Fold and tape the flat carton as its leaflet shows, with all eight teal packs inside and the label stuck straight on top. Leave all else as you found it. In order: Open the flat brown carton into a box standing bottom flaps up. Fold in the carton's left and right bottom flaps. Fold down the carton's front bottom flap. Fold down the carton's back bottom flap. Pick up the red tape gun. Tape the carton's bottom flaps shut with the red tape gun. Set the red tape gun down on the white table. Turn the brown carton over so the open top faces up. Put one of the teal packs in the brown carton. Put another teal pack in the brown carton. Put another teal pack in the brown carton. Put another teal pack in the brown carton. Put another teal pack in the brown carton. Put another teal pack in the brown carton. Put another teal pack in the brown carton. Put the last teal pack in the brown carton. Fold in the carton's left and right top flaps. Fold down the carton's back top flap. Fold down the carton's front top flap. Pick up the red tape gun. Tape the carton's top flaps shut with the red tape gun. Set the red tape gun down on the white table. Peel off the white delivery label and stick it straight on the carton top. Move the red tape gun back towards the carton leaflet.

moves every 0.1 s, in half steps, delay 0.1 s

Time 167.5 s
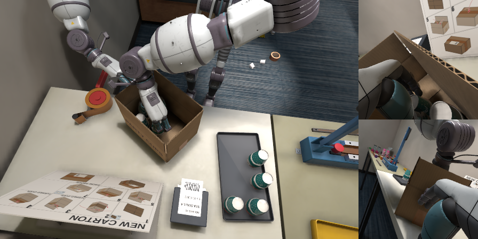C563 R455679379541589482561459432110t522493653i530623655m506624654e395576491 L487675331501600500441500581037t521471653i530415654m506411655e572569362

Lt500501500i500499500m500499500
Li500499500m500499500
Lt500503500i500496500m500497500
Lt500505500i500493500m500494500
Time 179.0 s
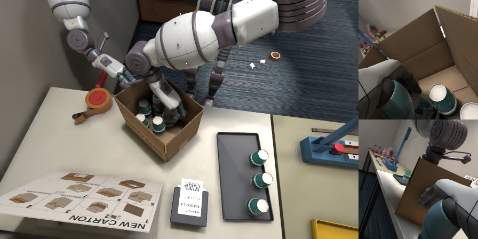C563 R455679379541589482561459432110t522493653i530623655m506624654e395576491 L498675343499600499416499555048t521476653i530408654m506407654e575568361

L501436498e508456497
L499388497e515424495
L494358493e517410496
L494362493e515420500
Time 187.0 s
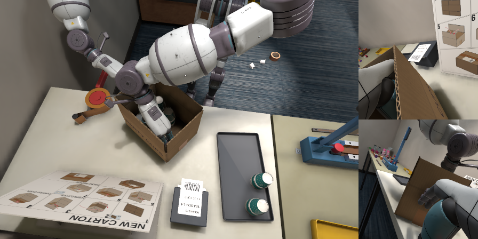C563 R455679379541589482561459432110t522493653i530623655m506624654e395576491 L490673316501600497429503571037t521470653i530413655m505413654e572573362

hold
Lt500501500i500499500m500499500
Li500499500m500498500
Lt500503500i500497500m500496500
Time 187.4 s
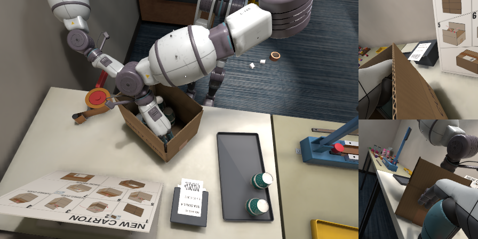C563 R455679379541589482561459432110t522493653i530623655m506624654e395576491 L490674316501600497429503570040t521472653i530411655m505412654e571574363

Lt500506500i500494500m500494500
Lt501506500i500496500m500496500
Lt501503500
Li500501500
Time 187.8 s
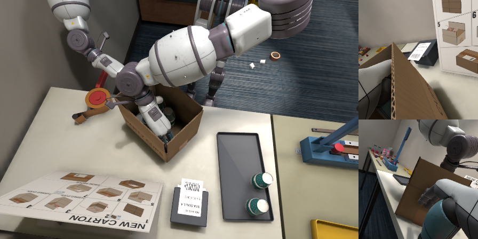C563 R455679379541589482561459432110t522493653i530623655m506624654e395576491 L490674316501600497429503570050t521478653i530406655m505407654e571574363

L501498498t500499500m501499500
L501496498
L500494500
L500484500m500498500
L500440500
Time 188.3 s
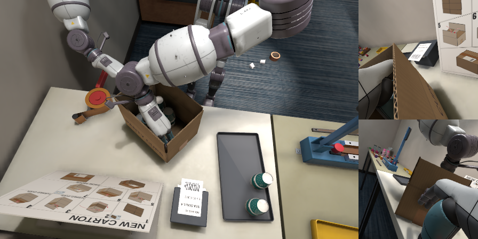C563 R455679379541589482561459432110t522493653i530623655m506624654e395576491 L490673316501600497429503570050t521477653i530407655m506407654e571574363

L502392501m500499500e522432487
L503366508e527414487
L507368516e527416491
L513372516e533422492
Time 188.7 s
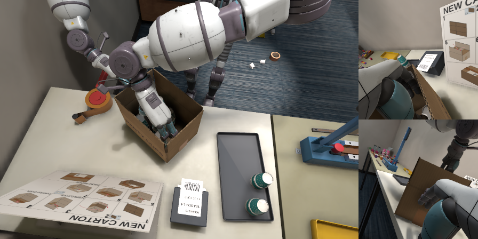C563 R455679379541589482561458432110t522493653i530623655m506624654e395576491 L491652317501600497429503570050t521477653i530407655m506406654e575562361

L525376503t500502500i500498500e542426493
L557418471501504496500t500503500i500497500m500498500e563448488
L586458439502508494500e580466486
L606492421505512493500e589482486
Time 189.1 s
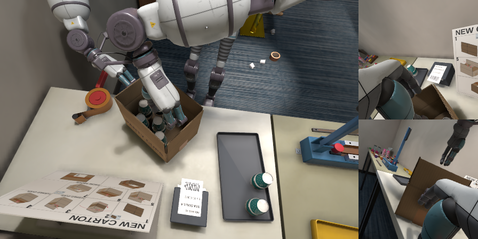C563 R455679379541589482561458433110t522493653i530623655m506624654e395576491 L499631315502600496430504571054t521479653i530405655m506405655e584548359

L607498418506516491500e588486489
L605504419504520489500e583490492
L603506422504520489500e579492495
L604504420502520490500e578492498
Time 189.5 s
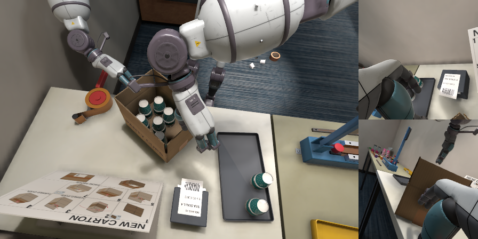C563 R456679379541589482561459432110t522493653i530623655m506624654e395576491 L521631298508600500440505580055t521480653i530404655m506404655e602545356

L605500419502520490500e575492501
L605504419502520490500e570498502
L607508419504520491500e566502502
L605504419504520491500e563502503
